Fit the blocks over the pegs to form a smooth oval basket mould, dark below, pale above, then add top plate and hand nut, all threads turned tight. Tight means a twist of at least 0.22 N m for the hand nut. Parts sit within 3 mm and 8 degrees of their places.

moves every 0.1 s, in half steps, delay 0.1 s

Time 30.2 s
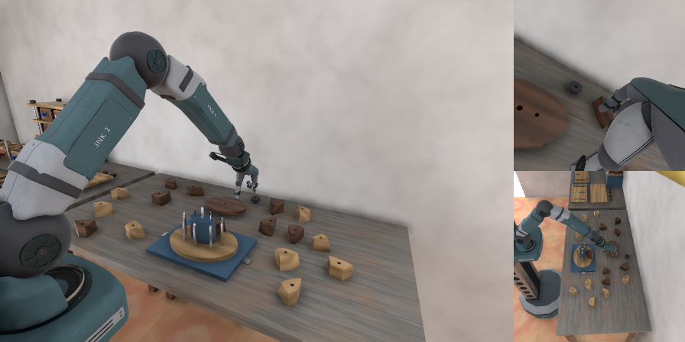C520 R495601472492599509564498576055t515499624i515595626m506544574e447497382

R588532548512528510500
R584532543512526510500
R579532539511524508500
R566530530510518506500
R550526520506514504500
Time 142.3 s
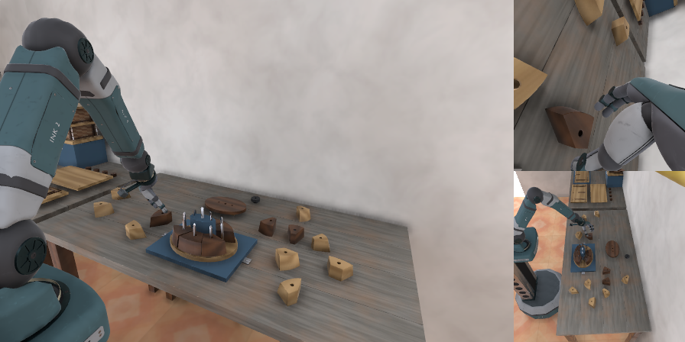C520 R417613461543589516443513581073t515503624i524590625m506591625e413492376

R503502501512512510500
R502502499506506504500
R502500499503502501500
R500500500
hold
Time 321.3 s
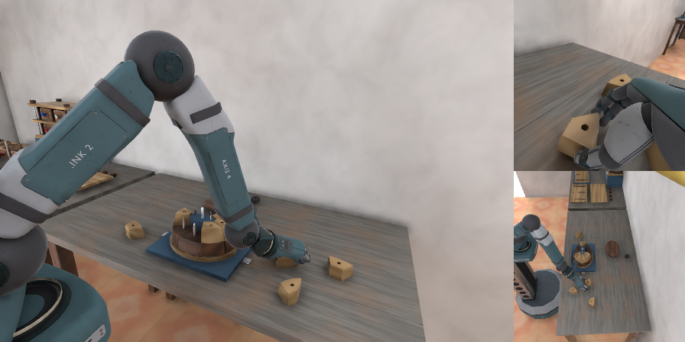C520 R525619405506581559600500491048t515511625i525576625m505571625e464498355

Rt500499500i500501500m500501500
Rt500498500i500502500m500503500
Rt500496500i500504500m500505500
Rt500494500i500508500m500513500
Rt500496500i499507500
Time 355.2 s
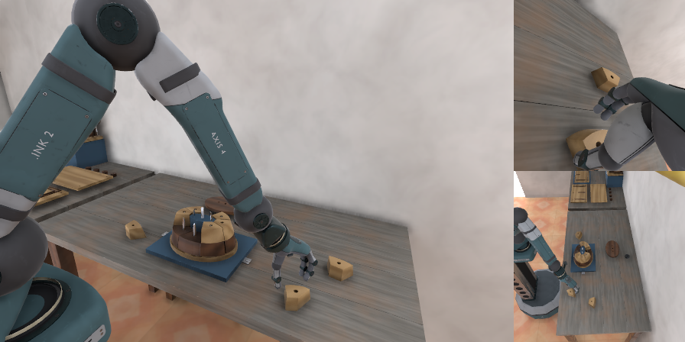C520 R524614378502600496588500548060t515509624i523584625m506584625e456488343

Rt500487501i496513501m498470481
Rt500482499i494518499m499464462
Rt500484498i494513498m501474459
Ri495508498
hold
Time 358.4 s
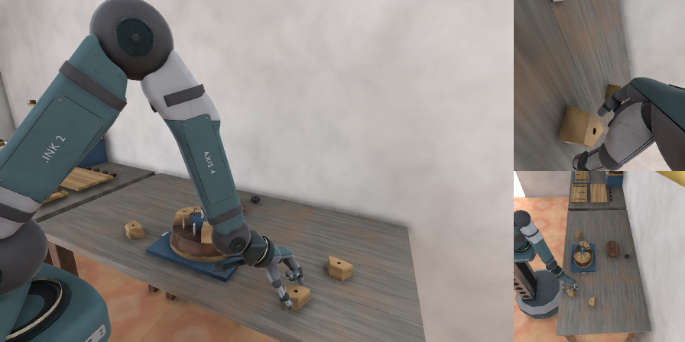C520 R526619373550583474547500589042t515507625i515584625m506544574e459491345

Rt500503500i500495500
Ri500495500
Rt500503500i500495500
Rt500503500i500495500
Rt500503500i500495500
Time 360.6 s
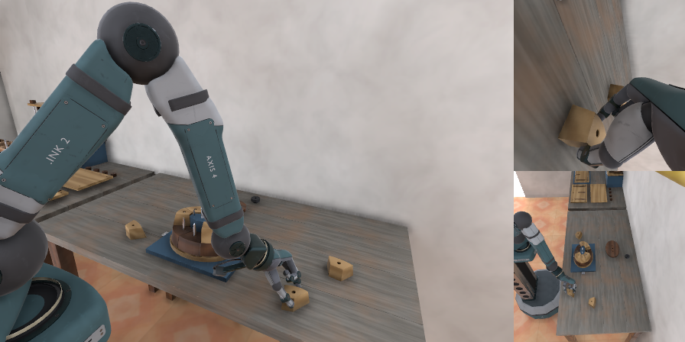C520 R526620373550583474547500588026t515516624i515570625m506544565e461492346

R502500499507514514500m500501498
R504500500512520519500
R506500499512524521500
R505500497514524520500
R505500497515526517500
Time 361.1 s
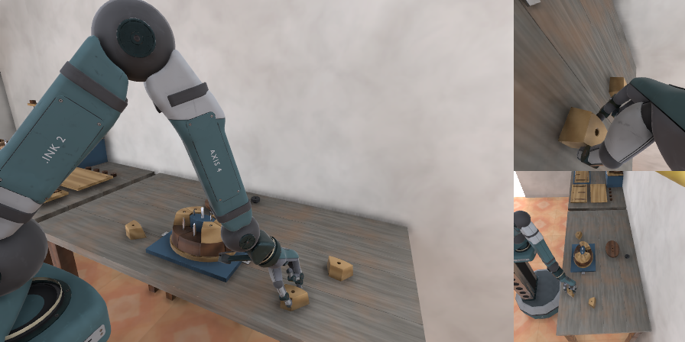C520 R526620373532591476560500580026t514516624i515570625m506545562e460491345

R505500497515526517500
R505500497515528517500
R504500496516528514500
R504500496516528514500
R504500496517528512500
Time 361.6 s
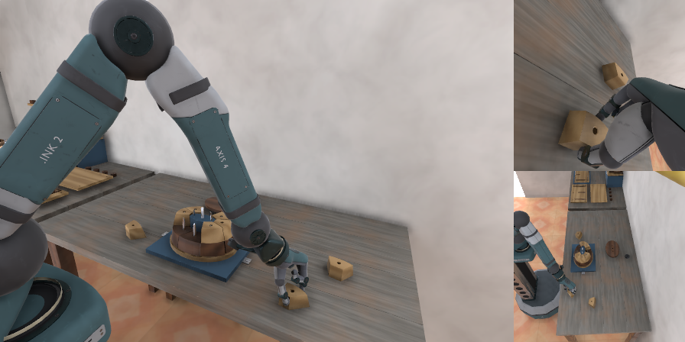C520 R526620373513598484578499562026t514516624i515570625m506545562e460491344

R503500496516528510500
R502500495516528510500
R503500496518528509500
R503502496520528508500
R502502495519528506500
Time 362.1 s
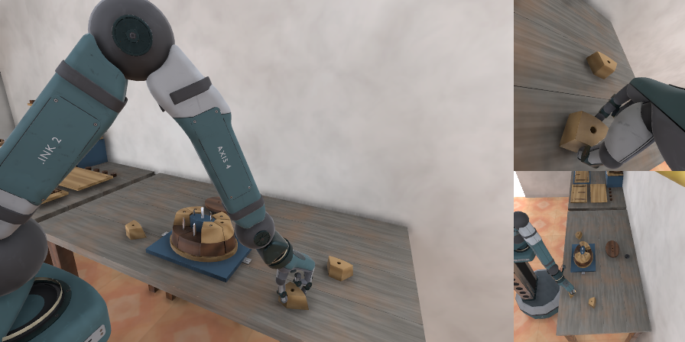C520 R526620373501600499592499539026t514516624i515570625m506545562e460491342

R500500496519528506500
R500502496519528506500t502508499
R502502495521528505500
R500502496521528503500
R500502496521528501500
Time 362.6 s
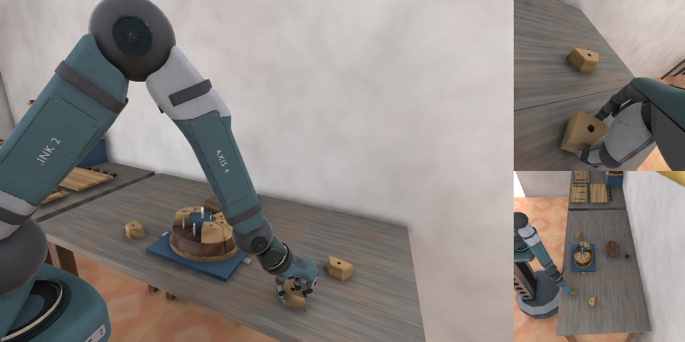C520 R526620372498598517599499514026t515517624i516570625m506545562e461491341

R499502494521526501500
R500502496518522500500
R499502498513516500500
R499500498507508501500
R499500498503504501500t501505500i500495499m500500501
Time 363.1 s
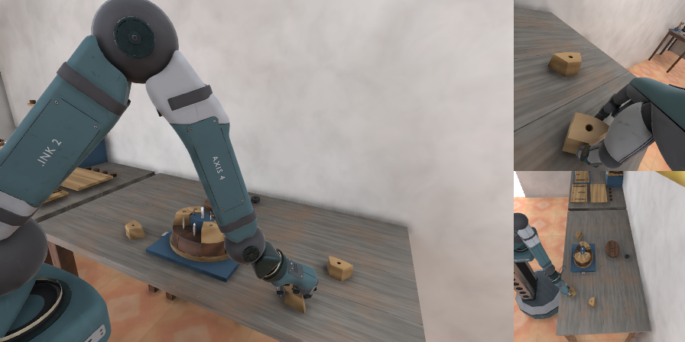C520 R526620372503594533600499494025t515517624i516570625m506545562e462491341

Rt501503500i500496499m500500502
Rm500499504
hold
Rt500503500i500498500m500500501
Rt500501500i500499500m500501498
Rt500498500i500502500
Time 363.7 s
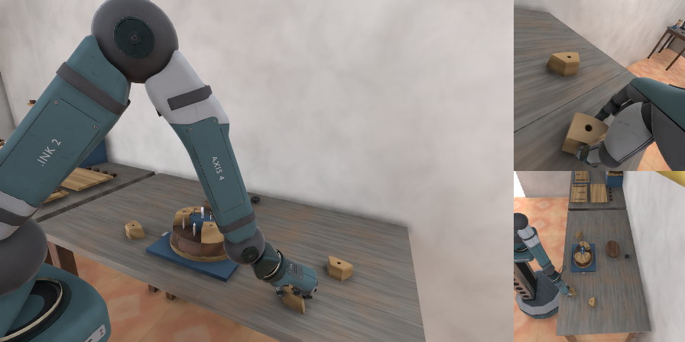C520 R526620372503594533600500493026t516516625i515570625m506544566e462491341

Rt500496500i500504500
Rt500494500i500510500m500499501
Rt499497500m500499505
Rt499501500m500499507
Rm500499507
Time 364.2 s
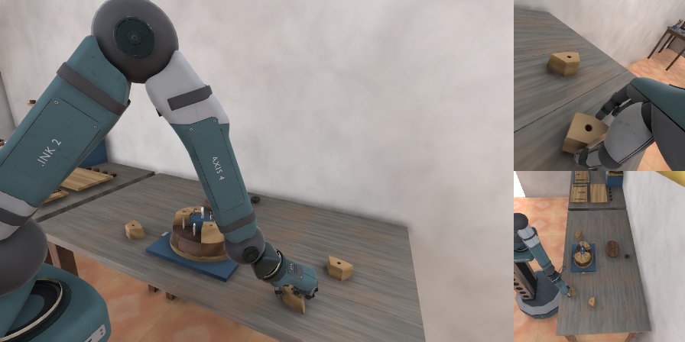C520 R526620372503594533600500493035t516511625i515578625m506544566e462491341

Rm500500505
Rm500500503
Rm500500502
hold
hold
R500494500t500493500i500507500
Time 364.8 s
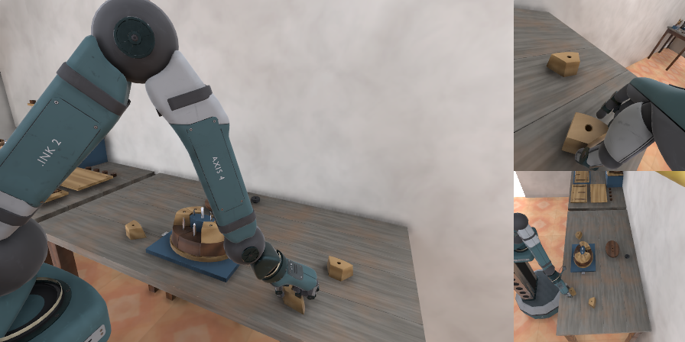C520 R526620372503594533600500493034t515513625i515580625m506543574e462491341

R500486500498498501500
R501478502492492502500
R502476504486484503500
R501478506479476506500
R502480508472468507500
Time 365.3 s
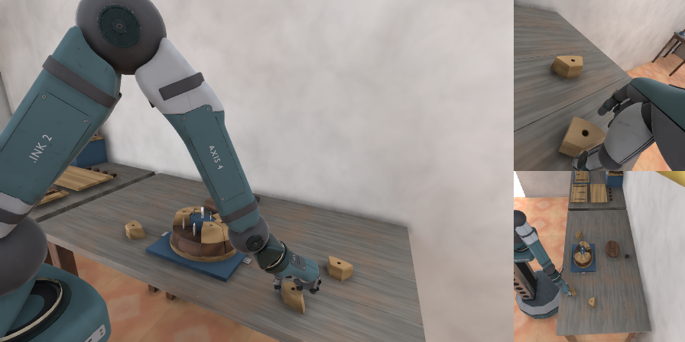C520 R526616372499597526600501501044t515506625i515587625m506543574e459489340

R503484510469458509500
R501490511465454511500
R501492511466452512500
R500492509468450511500
R500492509470450512500
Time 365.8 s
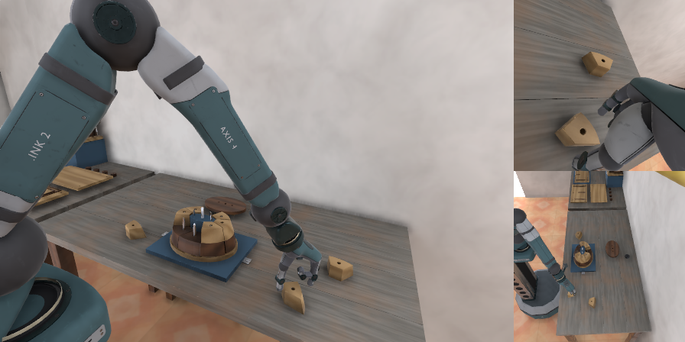C520 R526613373486599493591516538044t515506625i515587625m506543574e457488341

R498494510472450511500
R498494510475448512500
R498492510476446514500
R498494510478446513500
R499496507478446515500
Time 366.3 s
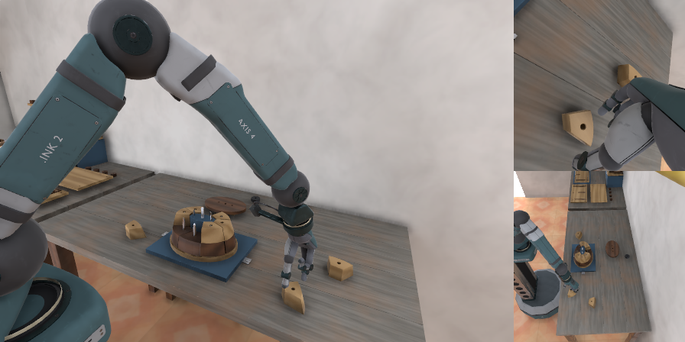C520 R526610374486591462560538570044t515506625i515587625m506543574e459490344

R498494505481446516500
R496496506483446515500
R496498506484446517500
R496500506485446519500
R498500505487446520500
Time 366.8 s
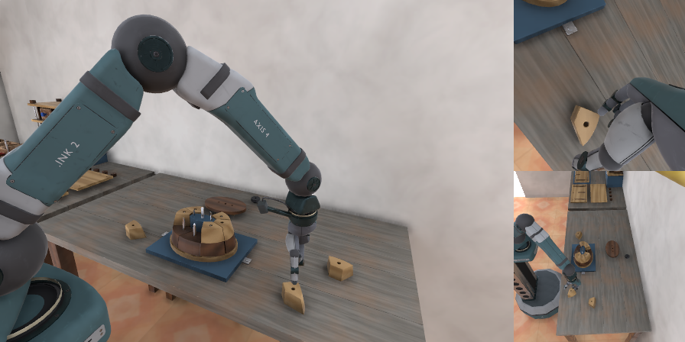C520 R525609375498582443514557581044t515506625i515587625m506543574e463495349

R496500504489444519500
R495500503492444520500
R497498504493444521500
R499500503494446523500
R496502502496446524500
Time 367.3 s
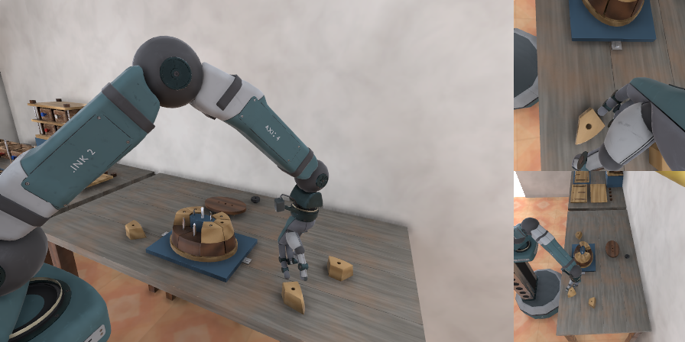C520 R525609376514578439462561570044t515506625i515587625m506543574e467500353

R496504502499446525500
R496504502500448527500
R499506503503448528500
R499508503503448530500
R498508501506448530500
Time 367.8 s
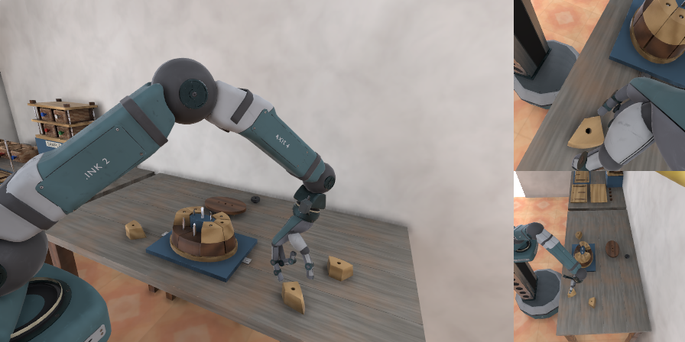C520 R525610377523583449421546540044t515506625i515587625m506543574e472507357

R498508501509450531500
R498510501510452533500
R501510502510454533500
R501508502511460530500
R501508502511468526500
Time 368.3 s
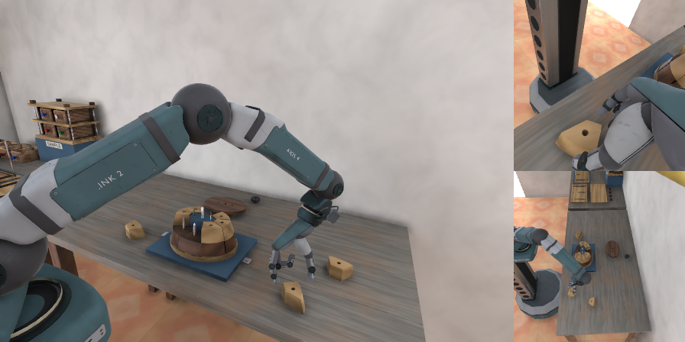C520 R525613377516593466402517501044t515506625i515587625m506543574e477516360

R501506502509476518500
R498504501506486513500
R498500501503494505500
R500500500501498502500
hold
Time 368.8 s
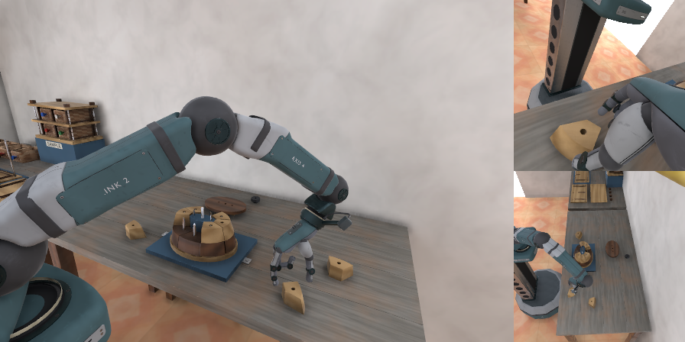C520 R524614378508596473401505486044t515506625i515587625m506543574e480521361

hold
R501504502t500504500i500495500
R499510503
R498518501499502498500i500495500
R500522500t500503500i500495500
R500518500499502498500t500503500i500495500
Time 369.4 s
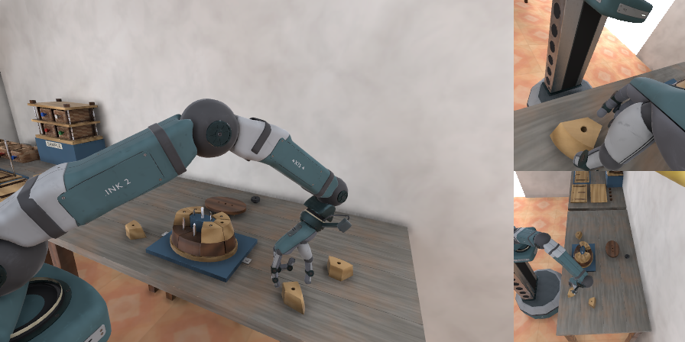C520 R524616378509596473401505487039t515509625i515582625m506543574e480522361

R500514500t500503500i500495500
Rt500503500i500495500
Rt500504500i500495500
Rt500504500i500495500
Rt500504500i500495500
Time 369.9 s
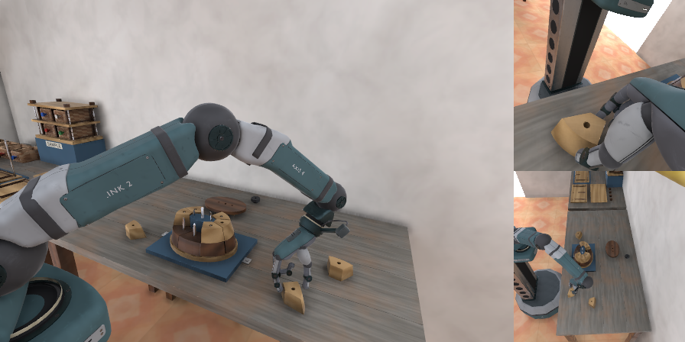C520 R524619378509596472401506488030t515513625i515575625m506543574e481523362

Rt500505500i500495500
Rt500505500i500495500
Rt500501500i500498500
Rt501507499i501493499m500500499
Rt501513498i502487497m500500497
Rt501516497i502484496
Rm500500497
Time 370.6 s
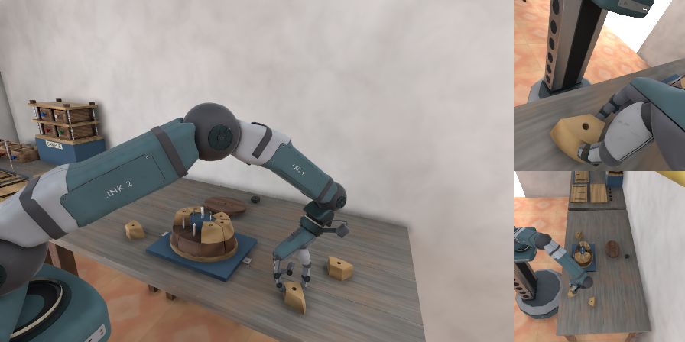C520 R524619378509596472401506488023t515518625i516570626m506543572e481523362

Rt501517496i502483495m500500497
R500498500m500500497
R497492504498504496500t501517497m500500497
R490486512496508491500m500500497
R480478523492514484500
R469470533489522474500m500500497
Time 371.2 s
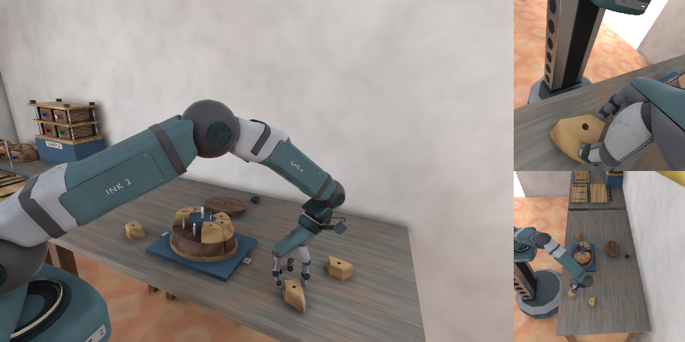C520 R524617379511595470401509490022t515518624i516569625m506543567e479521362

R460464545488532466500
R453460550489538461500
R451460551492542462500m500501498
R450462547497546462500
R451462544499550462500
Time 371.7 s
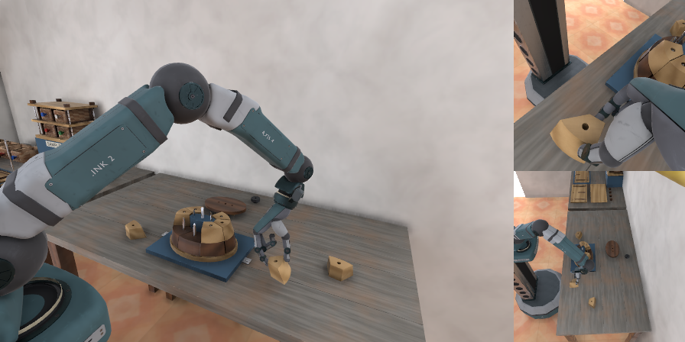C520 R513608391528585456409539517023t515518624i516569625m506544564e466507365

R452462542503552465500
R451462540506552468500
R450460538510552471500
R451460536514554473500
R452460533515556477500
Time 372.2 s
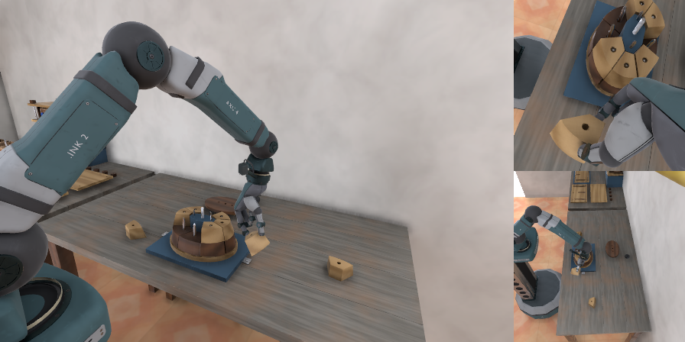C520 R499597402530578445443561555023t515519624i516569625m506544563e451493363

R451462531519556480500
R448462530521556483500
R446462527524556486500
R445464525526554489500
R444468523528554493500
